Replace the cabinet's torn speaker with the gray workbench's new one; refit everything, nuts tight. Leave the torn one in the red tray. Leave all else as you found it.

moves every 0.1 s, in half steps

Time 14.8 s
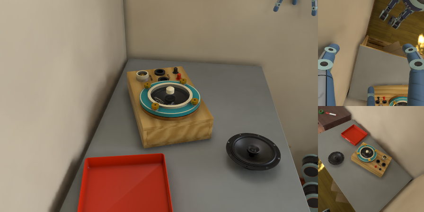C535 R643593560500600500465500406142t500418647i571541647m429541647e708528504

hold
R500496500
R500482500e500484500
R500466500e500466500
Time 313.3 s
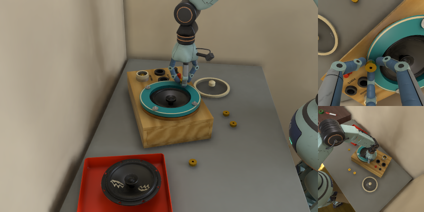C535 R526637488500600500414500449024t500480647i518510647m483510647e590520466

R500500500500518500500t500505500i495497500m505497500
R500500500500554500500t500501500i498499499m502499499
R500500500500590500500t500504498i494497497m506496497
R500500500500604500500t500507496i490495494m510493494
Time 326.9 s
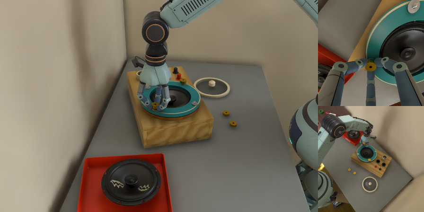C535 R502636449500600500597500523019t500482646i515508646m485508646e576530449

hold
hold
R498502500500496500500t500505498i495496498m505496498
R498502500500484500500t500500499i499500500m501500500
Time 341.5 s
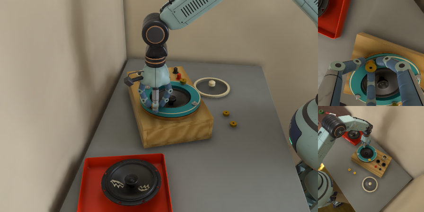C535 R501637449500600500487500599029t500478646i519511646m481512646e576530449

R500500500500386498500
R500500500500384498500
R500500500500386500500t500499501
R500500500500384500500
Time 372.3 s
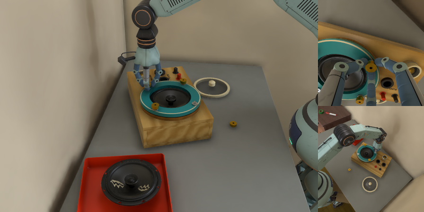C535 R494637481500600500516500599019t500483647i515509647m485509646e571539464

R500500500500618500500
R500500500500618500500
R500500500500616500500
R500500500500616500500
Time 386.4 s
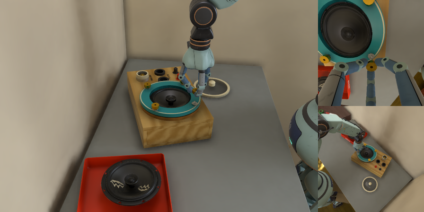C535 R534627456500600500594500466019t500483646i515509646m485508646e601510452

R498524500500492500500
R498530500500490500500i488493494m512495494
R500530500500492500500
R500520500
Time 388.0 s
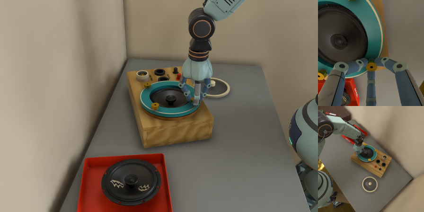C535 R533636456500600500581500441019t500483646i516508646m485509646e596513452

R500502500500610500500
R500502498500616500500i487495494m511493494
R500502498500616500500
R500502498500614500500
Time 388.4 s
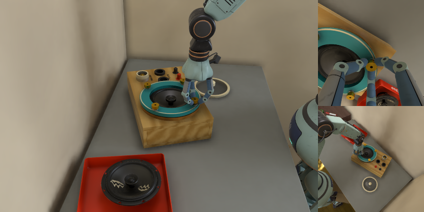C535 R534636456500600500509500400019t500483646i516508646m485509646e596513452

R500502498500614500500
R500502498498616500500
R500502498498616500500
R500502498500614500500
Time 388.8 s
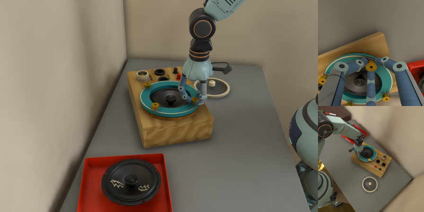C535 R534636456500600500430500429019t500483646i516508646m485509646e596513452

R500502498500614500500i487496494m510492494
R498502498500616500500
R498502500500614500500
R498502500498614500500
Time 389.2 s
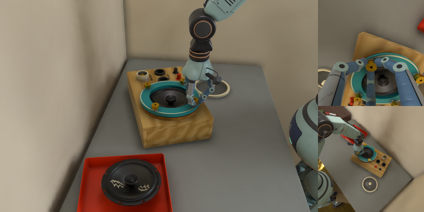C535 R534636456500600501400500509019t500483646i515509646m484508646e596513452

R498502500498614500500
R498502500500614500500
R498502500500616500500
R500502502500614500500
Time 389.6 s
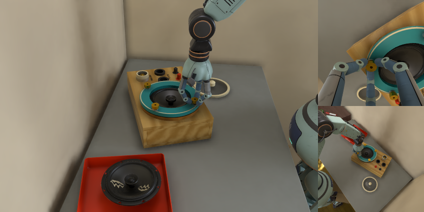C535 R534636456500600500443500582019t500483646i515509646m484508646e596513452

R500502502500612500500
R500502502500614500500m512494494
R500502502500614500500
R500502502500614500500
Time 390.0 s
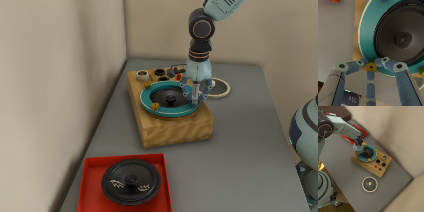C535 R534636456500600499526501597019t500483646i515509646m485508646e596513452

R502502502502612500500
R502502502502614500500
R502502500500614500500
R502502500500606500500
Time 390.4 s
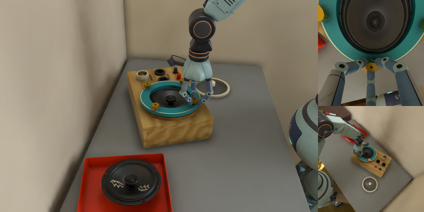C535 R533636456500600500590500544019t500483646i515509646m485509646e596513452

R502502500500568498500
R502502500
R502502500500504500500
hold
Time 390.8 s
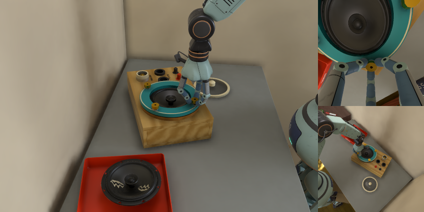C535 R533636456500600500599500514019t500483646i515509646m485509646e596513452

hold
R502502500500494500500t500508497i491496496m509495496
R502502500500482500500t500503499i497499499m503498499
R502502500500442500500t500499500i501500500m499501500
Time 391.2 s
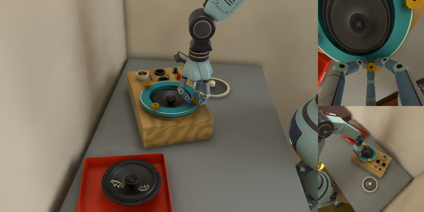C535 R533636456499600500598501520019t500483647i515509646m484508646e596513452

R502502500500402498500t500497500i503501500m498502500
R502502500500386498500t500496500i504502500m496503500
R500502500500380500500m497502500
R500500500500380500500t500497500m498501500
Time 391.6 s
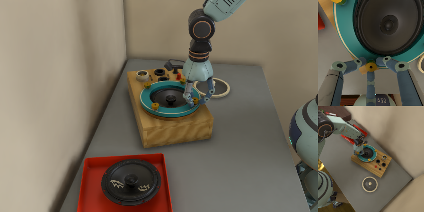C535 R534636456500600500554500584028t500479647i519511646m481511646e595514452

R500500500500380500500m499501500
R500500500500384500500
R500500500500384500500i501500500
R500500500500382500500
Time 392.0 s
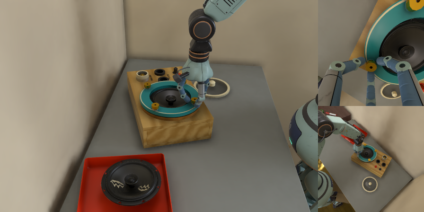C535 R534636456500600500468500595030t500477647i520511646m480511646e596513452

R500500500500382500500
R500500500500382500500
R500500500500384500500
R500500500500382500500
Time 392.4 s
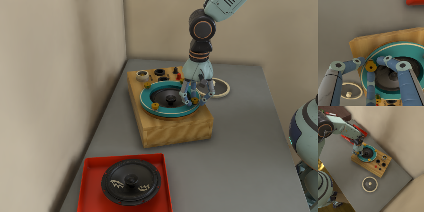C535 R534636456500600500406499534031t500477647i520511646m480511646e596513452

R500500500500382498500
R500500500500380498500
R500500500500380500500
R500500500500384500500
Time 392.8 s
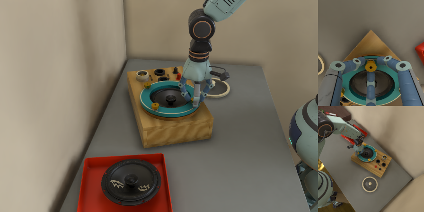C535 R534636456500600500415500447031t500477647i520511646m480511646e596513452

R500500500500384500500
R500500500500382500500
R500500500500382500500
R500500500500382500500
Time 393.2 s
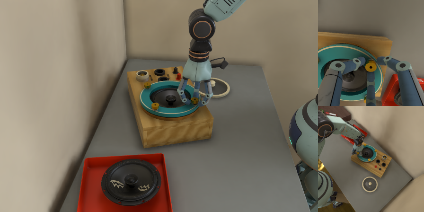C535 R534636456500600500488500401031t500477647i520511646m480511646e596513452

R500500500500382500500
R500500500500380500500
R500500500500382500500
R500500500500384500500
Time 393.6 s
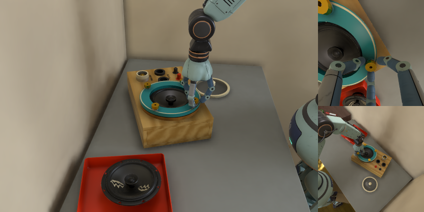C535 R534636456500600500570500429031t500477647i520511646m480511646e595514452

R500500500500392500500
R500500500500434502500
hold
R500500500500496500500
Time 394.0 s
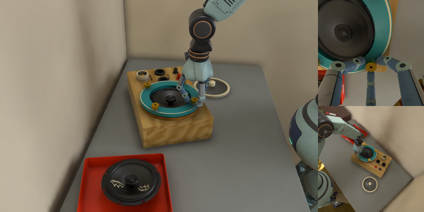C535 R534636456500600500596500473031t500477647i520511646m480511646e596513452

hold
hold
R500500500500502500500t500506500i496498500m504498500
R500500500500504500500
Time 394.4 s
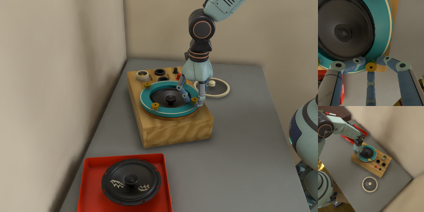C535 R534636456500600500596500473029t500478647i520511646m480511646e595513452

R500500500500508500500t500506500i496498500m504498500
R500500500500518500500t500501500i496498500m504498500
R502500500500556500500i496498500m504498500
R502500500500596500500t500503499i499499500m501499500
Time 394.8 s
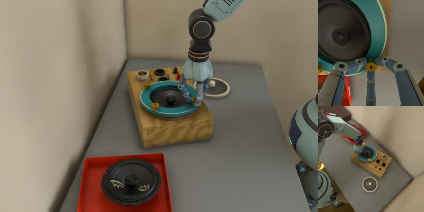C535 R534636456500600500588500453021t500481647i516509647m484509647e596513452

R500502500500614500500t500507497i495498497m504497497
R500502500500618500500t500511496i491496495m509495495
R502500500500616500500t500511495i489495494m510494494
R502500500500618500500
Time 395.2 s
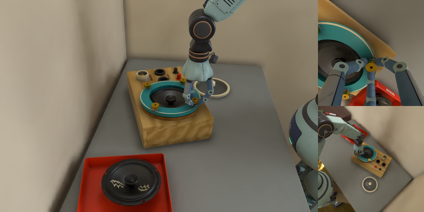C535 R534636456500600500520500402019t500483647i515509646m485509646e596513452

R500500498500616500500i490494495m510494495
R500500498498618500500
R500500498498618500500
R500500498500618500500
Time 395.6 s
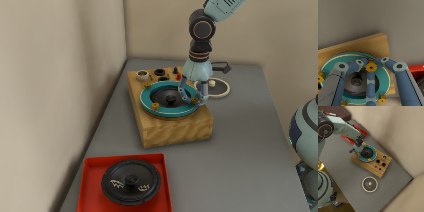C535 R534636456500600500437500423019t500483647i515509646m485508646e596513452

R500500498500618500500
R500500498500620500500
R500500500500618500500
R498500500500618500500
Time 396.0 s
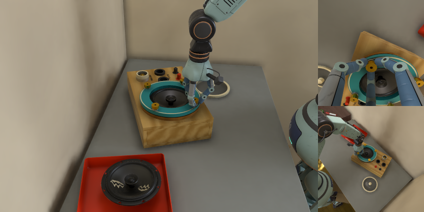C535 R534636456500600500400500501019t500483647i515509646m485509646e595513452

R498500500498618500500
R498500500498618500500
R500500500500618500500
R500500500502616500500
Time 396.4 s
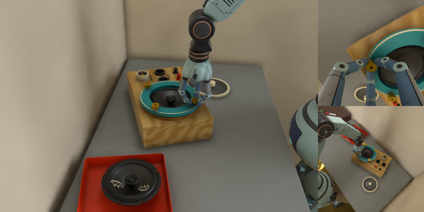C535 R534636456500600500439500579019t500483647i515509646m485508646e595514452

R500500500500616500500
R500500500500616500500
R500500502500616500500
R500500502500616500500
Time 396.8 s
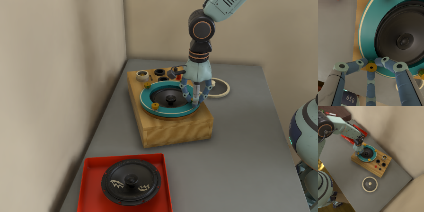C535 R534637456500600500522500597019t500483647i516509646m485508646e595514452

R500500502500618500500
R500500502500616500500
R500500500500616500500
R500500500502608500500
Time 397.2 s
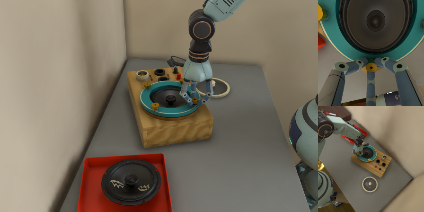C535 R534637456500600499590500544019t500483647i516509646m485508646e595514452

R502500502502568500500
R502500500500524500500
hold
hold
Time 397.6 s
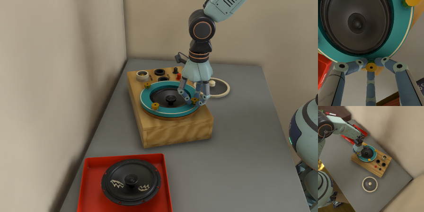C535 R534637456500600500599500514019t500483647i516509646m485508646e595514452

R502500500500494500500t500507497i492495496m508496496
R502500502500482500500t500502499i497498499m503499499
R502500502500444500500t500499500i501501500m499501500
R500500500500404500500t500497500i503502500m498502500
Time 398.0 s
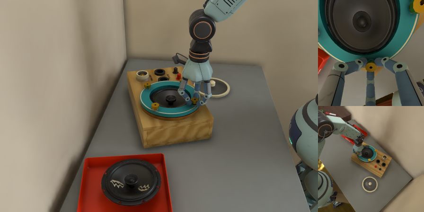C535 R534637456500600500594500535021t500481647i516509646m484508646e596513452

R500500500500388500500t500496500i505502500m496503500
R500500500500382500500
R500500500500382500500t500497500i502501500m498501500
R500500500500382500500m499501500
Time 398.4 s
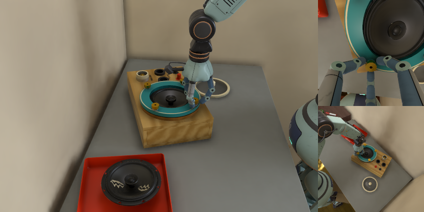C535 R534637456500600500534500594030t500477647i520511646m480511646e595514452

R500500500500380500500
R500500500500382500500
R500500500500382500500
R500500500500382500500
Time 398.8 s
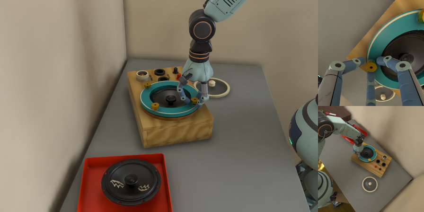C535 R534637456500600500447500585031t500476647i520511646m480511646e595514452

R500500500500384500500
R500500500500380500500
R500500500500382500500
R500500500500382500500
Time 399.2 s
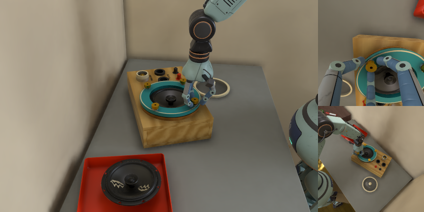C535 R534637456500600500401500513031t500476647i520511646m480511646e595513452

R500500500500382500500
R498500500500384500500
R498500500500382500500
R500500500500382500500
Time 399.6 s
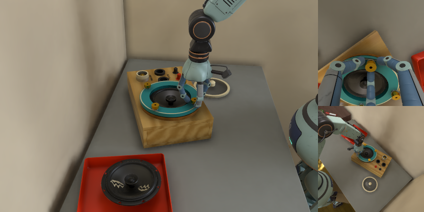C535 R534637456500600500429500430031t500476647i520511646m480511646e595514452

R500500500500384500500
R500500500500382500500
R500500500500384500500
R500500500500382500500
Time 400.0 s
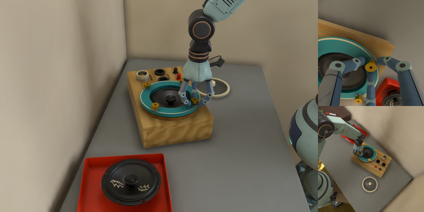C535 R534637456500600500510499400031t500476647i520511646m480511646e595514452

R500500500500382502500
R500500500500384502500
R502500500502384500500
R500500500502390500500
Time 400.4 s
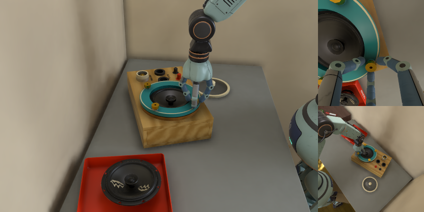C535 R534637456500600500584500445031t500476647i520511646m480511646e595514452

R500500500500432500500
hold
R500500500500498500500
R500500500500500500500
hold
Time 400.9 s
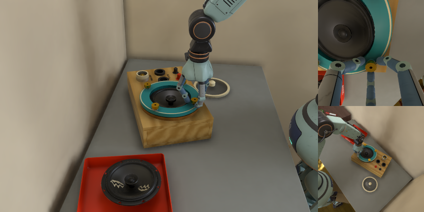C535 R534637456500600500596500473031t500476647i520511646m480511646e595514452

Rt500506499i496498500m504498500
hold
R500500500500502500500t500505500i496498500
R500500500500508500500t500499500i496498500m504498500
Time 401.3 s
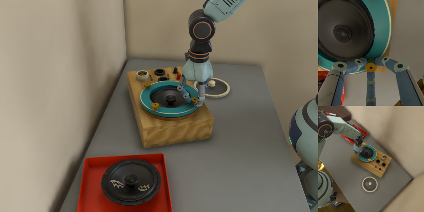C535 R534637456500600500596500472022t500481647i516509646m483510646e595514452

R500500500500520500500t500499500i496498500m500501500
R500500500500556500500t500502500i499500500m501500500
R500500500500596500500t500506498i495498497m505497497
R500500500500614500500t500509497i491496495m509494496
